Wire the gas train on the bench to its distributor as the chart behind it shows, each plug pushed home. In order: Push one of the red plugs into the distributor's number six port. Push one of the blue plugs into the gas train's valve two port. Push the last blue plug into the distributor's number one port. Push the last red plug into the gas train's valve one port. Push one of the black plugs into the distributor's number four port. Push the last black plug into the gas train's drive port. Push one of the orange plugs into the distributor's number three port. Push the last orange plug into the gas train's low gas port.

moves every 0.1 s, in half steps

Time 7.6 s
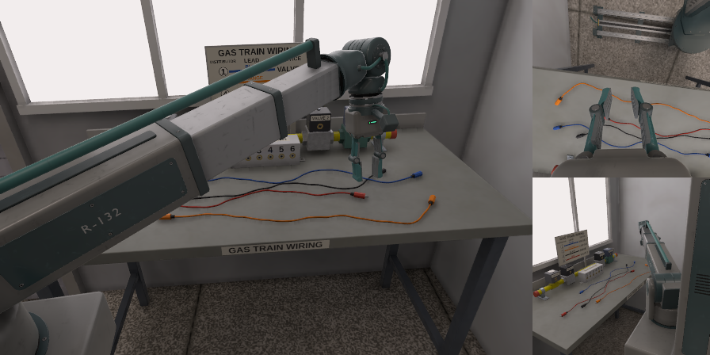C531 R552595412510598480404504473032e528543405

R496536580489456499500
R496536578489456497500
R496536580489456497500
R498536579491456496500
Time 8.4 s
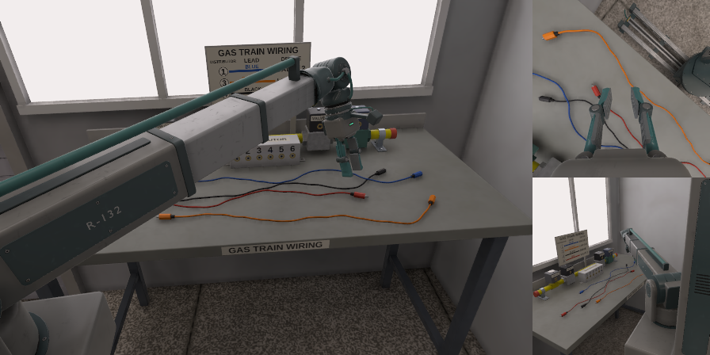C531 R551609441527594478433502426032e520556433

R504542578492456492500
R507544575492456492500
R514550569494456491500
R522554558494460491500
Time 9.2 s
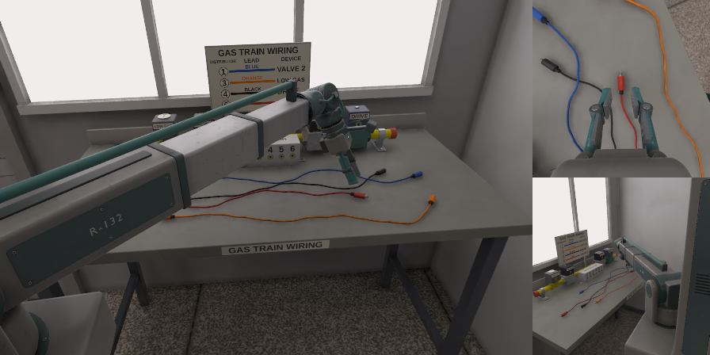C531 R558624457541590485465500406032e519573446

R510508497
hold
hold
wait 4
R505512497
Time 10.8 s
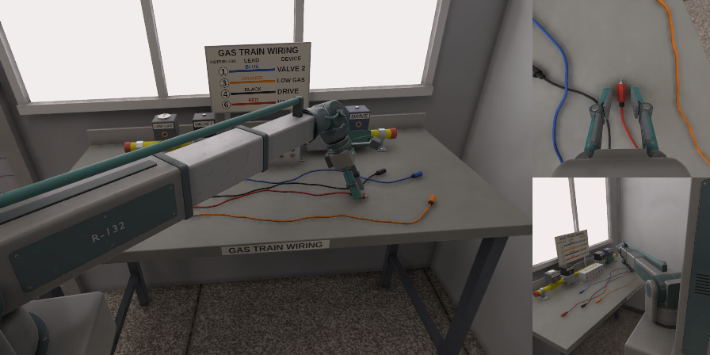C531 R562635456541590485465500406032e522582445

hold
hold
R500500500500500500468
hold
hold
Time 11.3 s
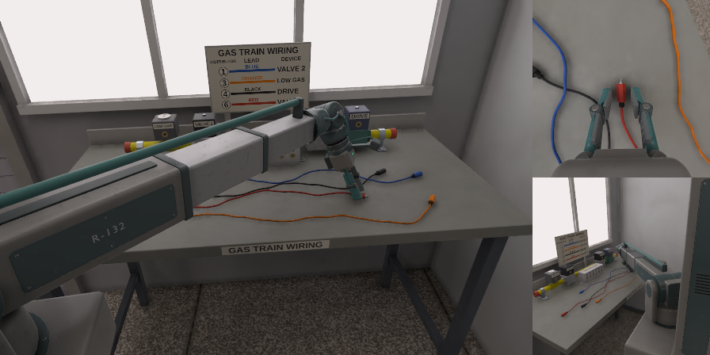C531 R562636456541590485465500406029e522583445

hold
hold
hold
hold
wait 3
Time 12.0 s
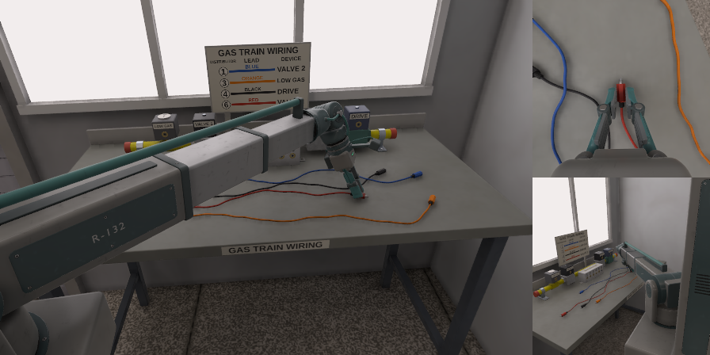C531 R562636456541590485465500406014e522583445

R498486501500498500500
R496470501500492500500
R493460504500480500500
R491460506500466500500
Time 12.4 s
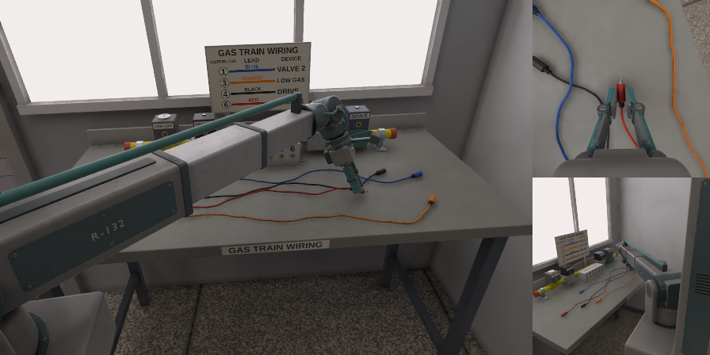C531 R561631456542590488473500404014e521579444

R486462510500458500500
R481464513500456500500
R475470517502454499500
R472474518500454500500
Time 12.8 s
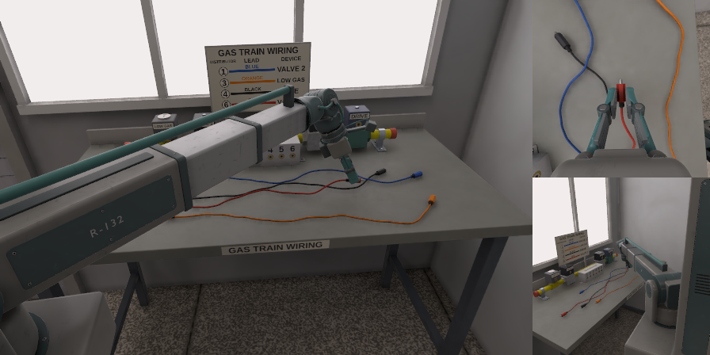C531 R557624459544590500501500400014e517574440

R468480519500454500500
R466484521500456500500
R464490522500456500500
R462492522502456499500
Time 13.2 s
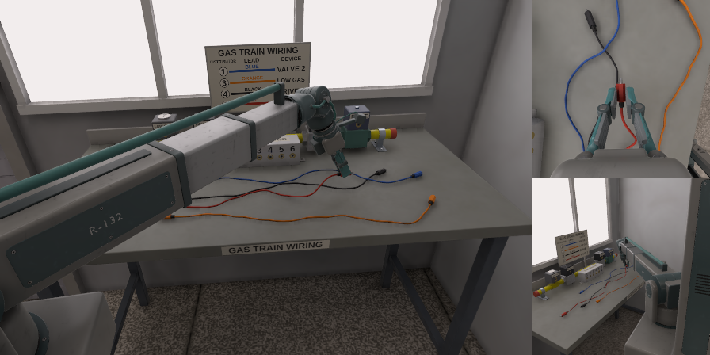C531 R551622462542590512529500404014e512571436

R462496522500456500500
R462498522500456500500
R463502524500454500500
R462502522501454502500
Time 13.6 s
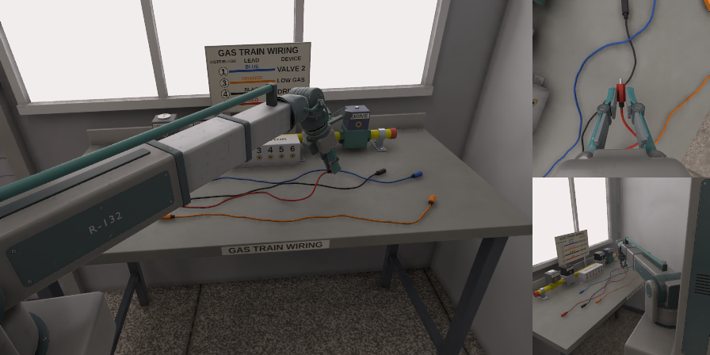C531 R544621467537590524554500416014e508570434

R460504523501454502500
R462504522500456500500
R462506522502456499500
R462506522500456500500
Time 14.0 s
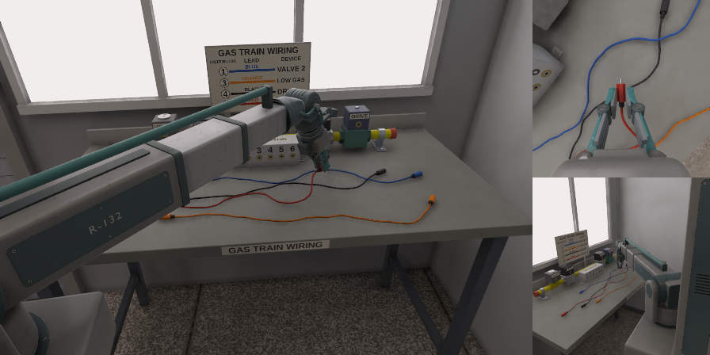C531 R537622471529590533576500435014e505571432

R463506524500456500500
R463506524500454500500
R465506526500454500500
R465506526501454502500
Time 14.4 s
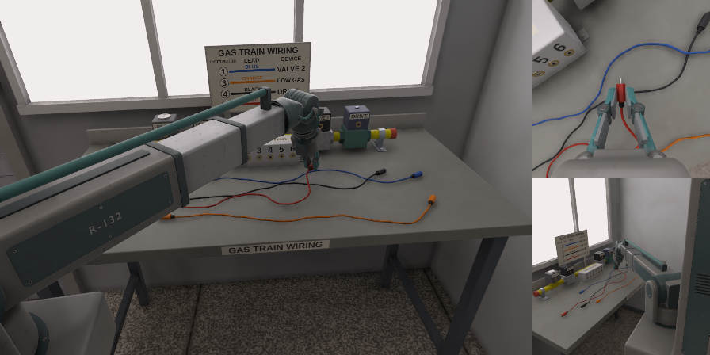C531 R530623475518590540591500459014e504572432

R466508528501456502500
R466508528500456500500
R468508529500456500500
R471508530500456500500
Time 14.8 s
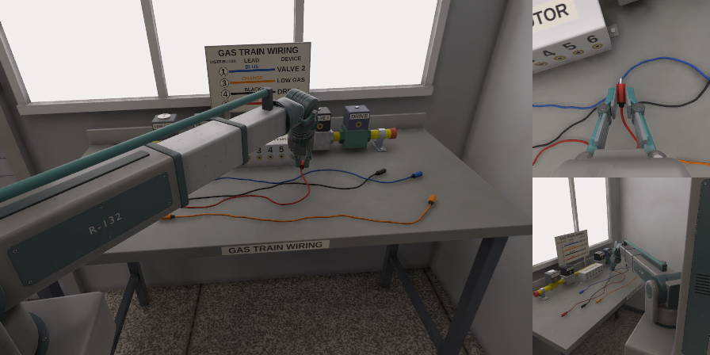C531 R524625480506590543599500486014e505573435

R474512534500456500500
R477512537500460500500
R485514537501474502500
R491512536
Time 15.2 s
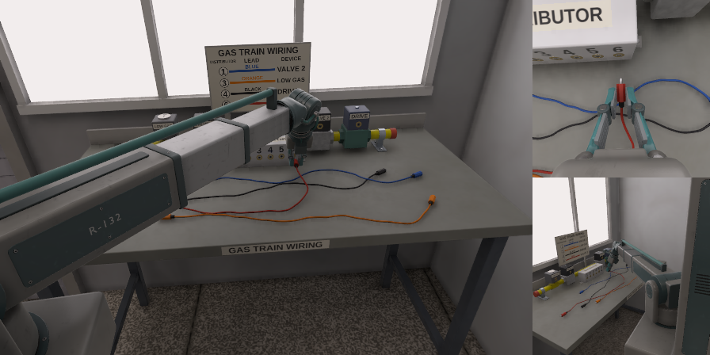C531 R521627487497590544600500507014e507575441

R497510528
R498506517
R500504508
hold
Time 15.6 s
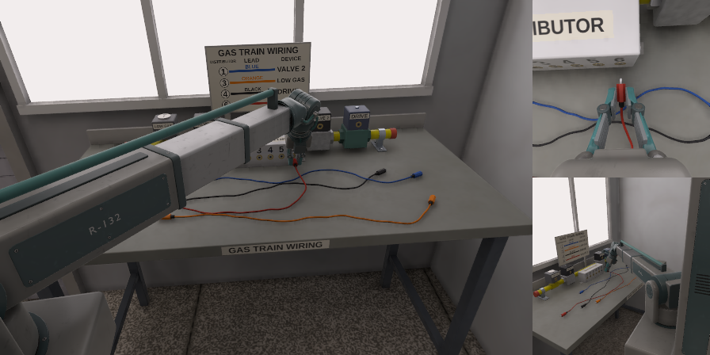C531 R520628490496590544600501507014e508576445

hold
R500500500499500498500
hold
hold
hold
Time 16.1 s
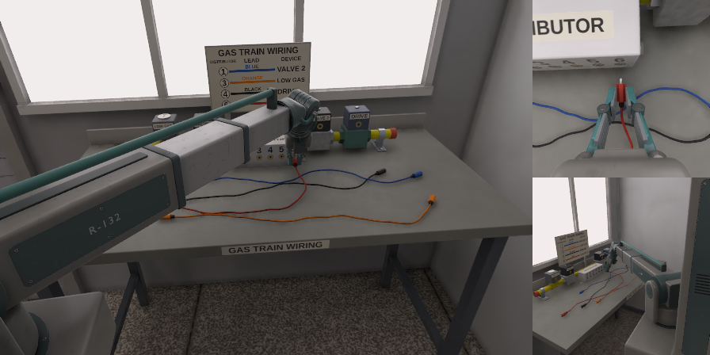C531 R520628490497590544600500507014e507577445

R499500513
R498500523
R499500529
R499500527
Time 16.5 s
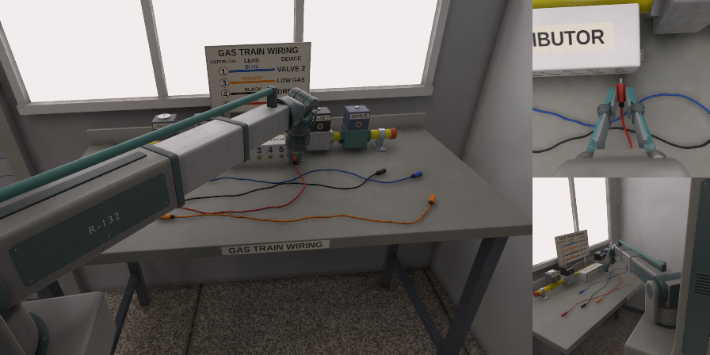C531 R520628494497590544600500507014e507577448

R498500523
R498500523
R498500525502500501500
R498500532504500501500
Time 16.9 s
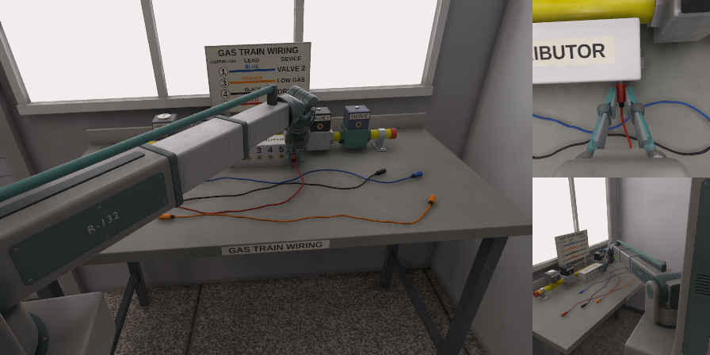C531 R520628497496590544600500507014e507577452

R498502533
R498502533506500500500
R499502529
hold
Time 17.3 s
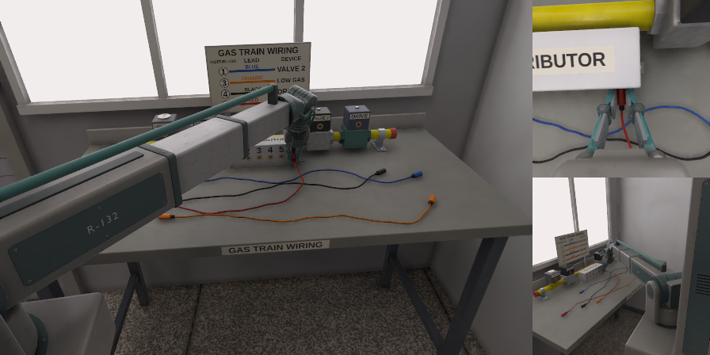C531 R520628499496590544600500508014e508577454

hold
R500502516504500499500
R501500510502500499500
R501500504
R501500498500500500500
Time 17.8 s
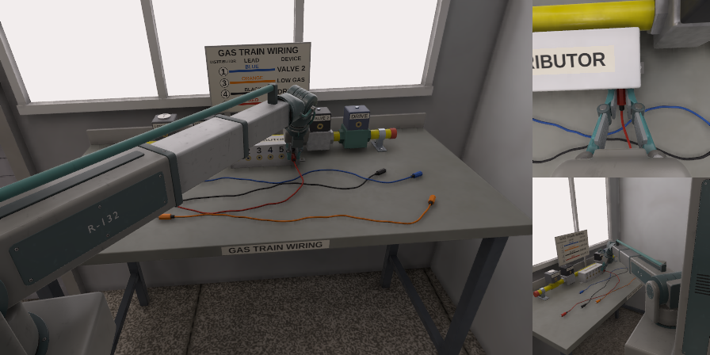C531 R520628499496590544600500507014e507577454

hold
R499500498
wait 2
R499500498500500500510
hold
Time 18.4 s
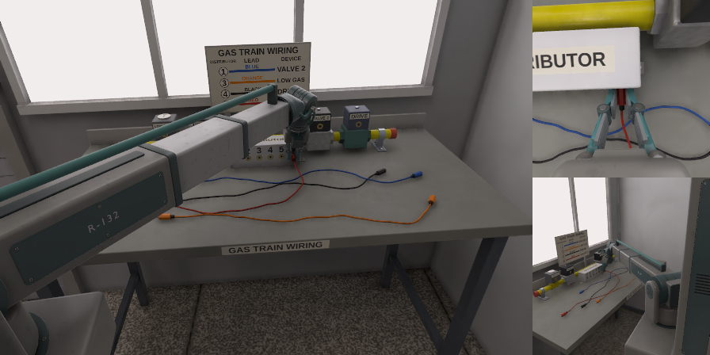C531 R520628499496590544600500507017e507577454

hold
hold
hold
hold
R507480488
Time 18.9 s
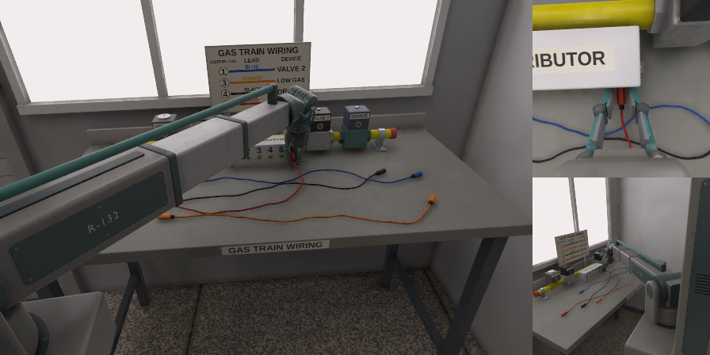C531 R520628499496590544600500507024e508577453

R521462476500504500508
R549450465500518500500
R574452460500532500500
R595466459500540500500
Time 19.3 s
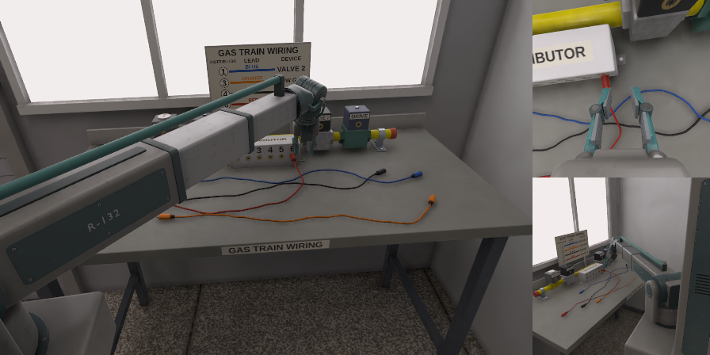C531 R529620493502590544600500495032e512570449

R606478462500542500500
R611488467500544500500
R614494470499544498500
R615500472499544498500
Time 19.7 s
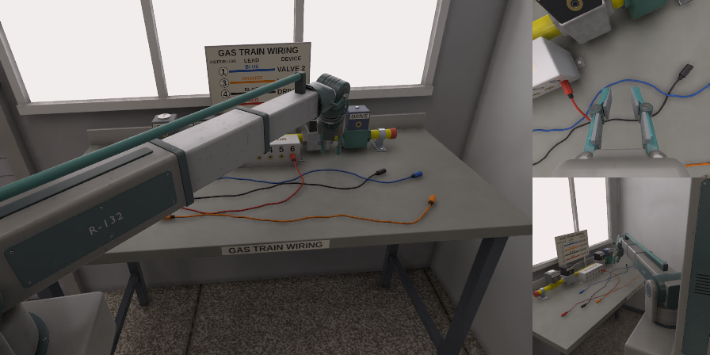C531 R550618486514590542595500468032e524567444

R615502472499544498500
R615504474500544500500
R613506474500544500500
R614508476500544500500
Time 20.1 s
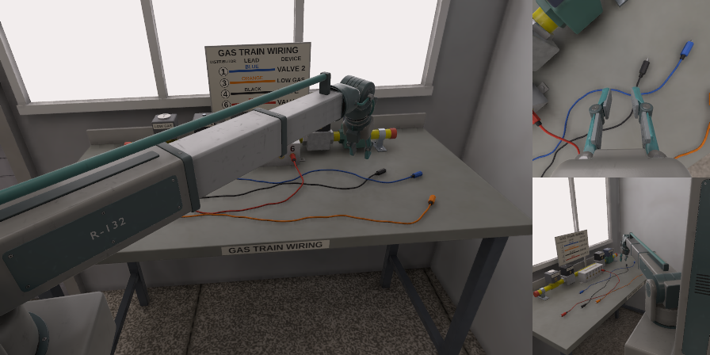C531 R570619482525590536582500443032e537568443

R614510476499544498500
R614512478499544498500
R615514480499544498500
R612520487500542500500
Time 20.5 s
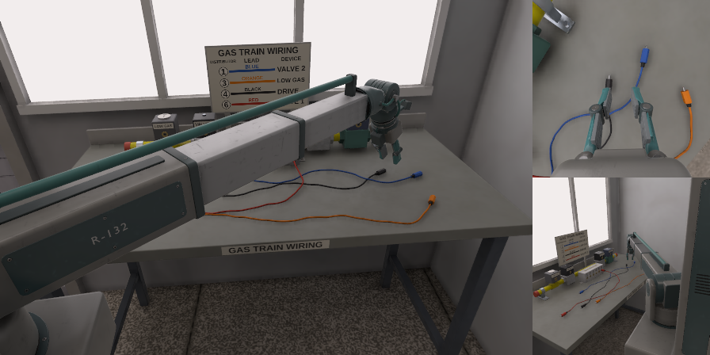C531 R591621478534590528564500423032e552570445

R608524492500540500500
R589528499500530500500
R566528508499520498500
R540522510
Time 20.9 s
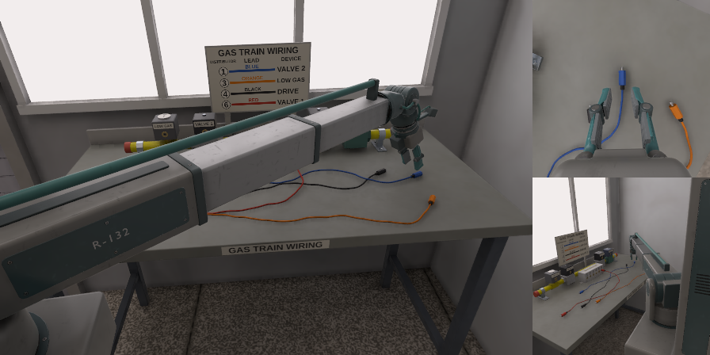C531 R607626478539590522549500413032e565574449

R523516508
R512508505
R507504502
hold
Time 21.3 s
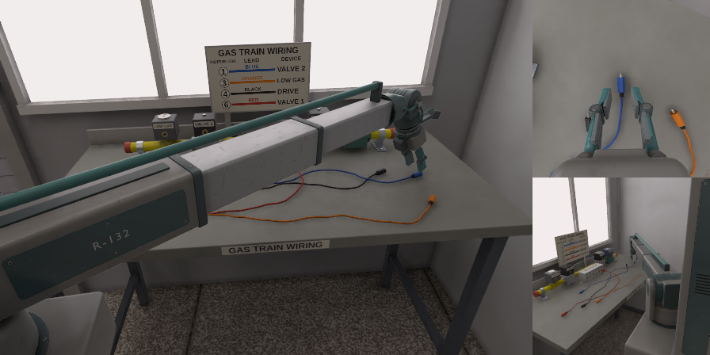C531 R609628479539590521548500413032e568576451

hold
hold
R510512506
R517522510
R517534510
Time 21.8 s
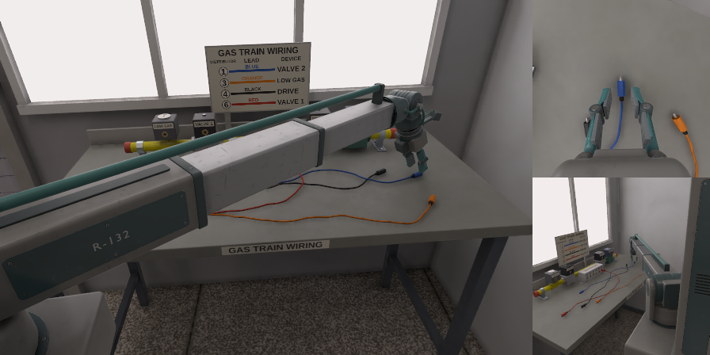C531 R611630480539589521549500413032e569578451

R510536506
R502532501
R500522500
hold
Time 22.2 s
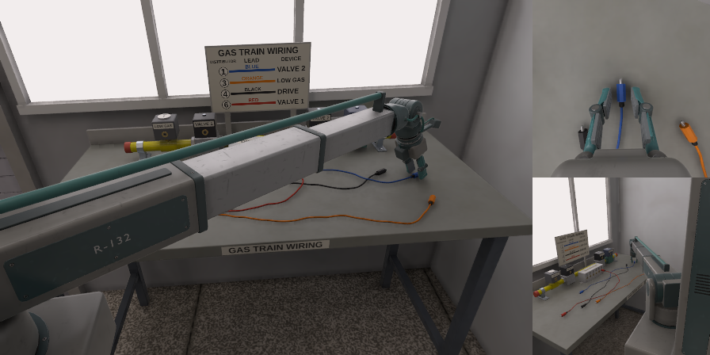C531 R612635481539590521549500413032e570583452

R500504500
hold
R500502500500502500468
hold
hold
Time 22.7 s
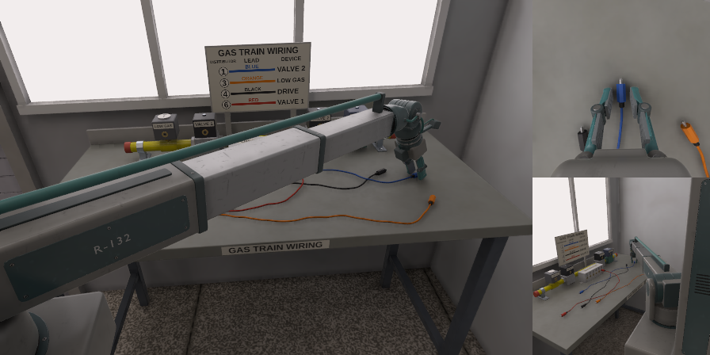C531 R612636481539589521548500412024e570583452

hold
hold
hold
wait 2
R498480501500496500500
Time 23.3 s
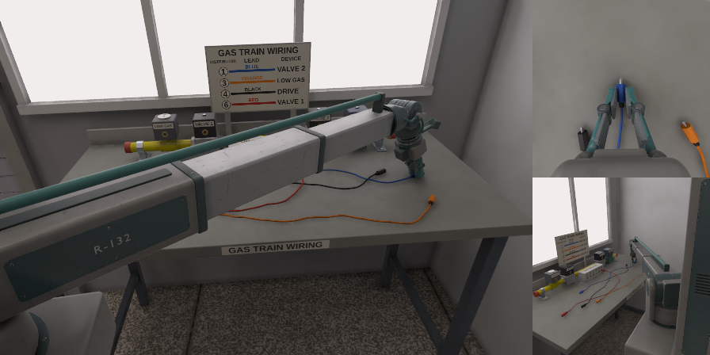C531 R612636481539589521548500412014e570583452

R494458502500490500500
R485430504500478500500
R471412508500466500500
R450412513501460502500
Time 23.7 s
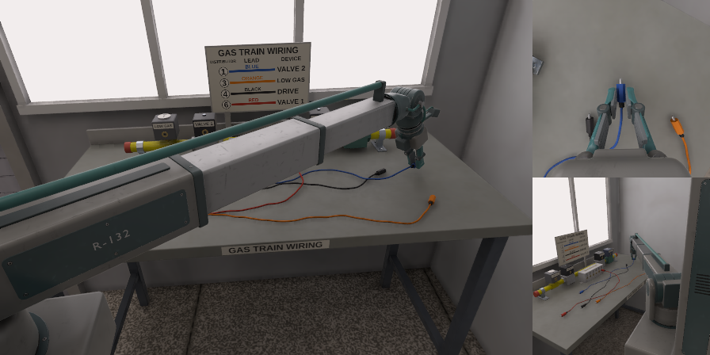C531 R609625481537590525558499418014e569574451

R432418518501456502500
R415436522500456500500
R405450525502456499500
R397466527500456500500
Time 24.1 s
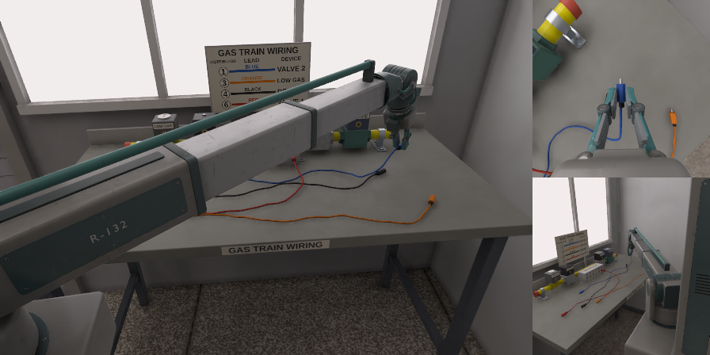C531 R595612485528590534578500437014e560563449

R396474527500454500500
R394482528500454500500
R394490528501456502500
R392496530501456502500
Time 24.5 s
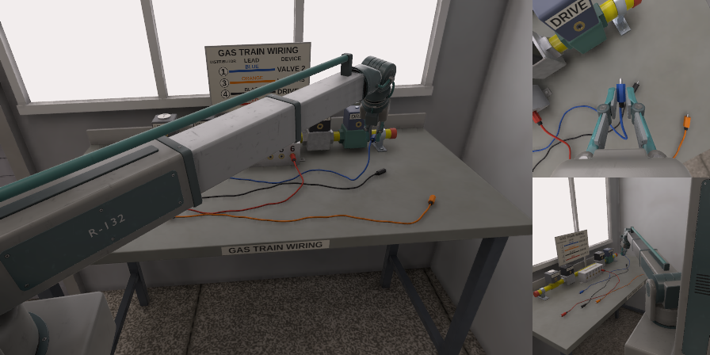C531 R576609490517590541592500462014e548559449

R394498530501456502500
R393498534500456500500
R397498539500456500500
R404502546500456500500
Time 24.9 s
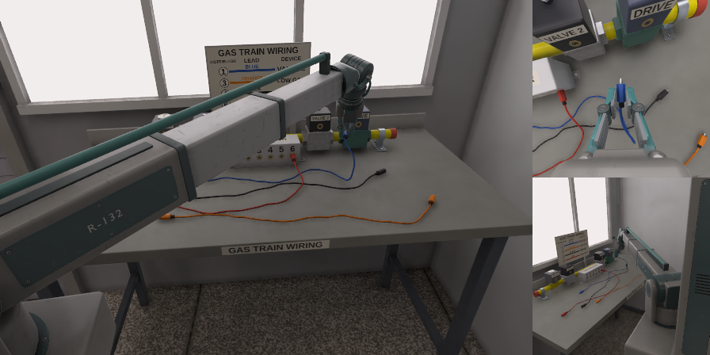C531 R556608496506590544599500488014e536559453

R416508551501460502500
R443512550501474502500
R468514545
R490510532500496500500
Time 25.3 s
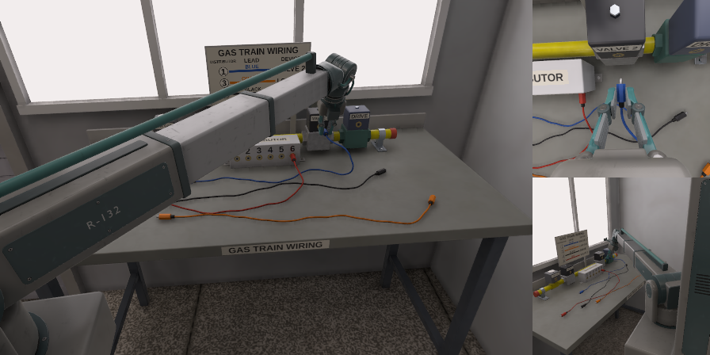C531 R544610505497590544600500507014e530560460

R497508521
R499504513
hold
hold
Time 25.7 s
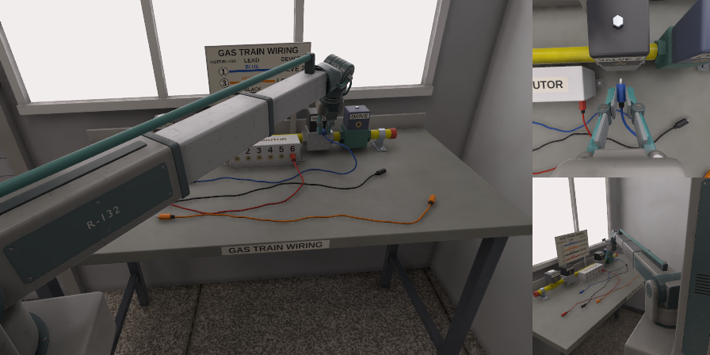C531 R544611508497590544600500508014e530561463

hold
R499500513
R498500523
R497500530
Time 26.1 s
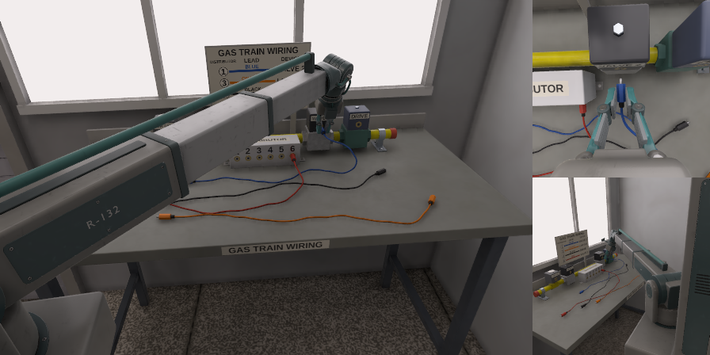C531 R544611511497590544600500508014e530561465

R499500527
R500500523
R499500521
R498500523
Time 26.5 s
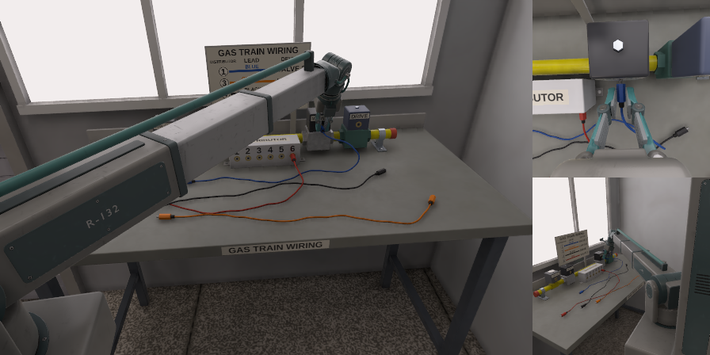C531 R544611514497590544600500508014e530561469

R497500528502500501500
R498500532504500501500
R497500530506500500500
R498500525
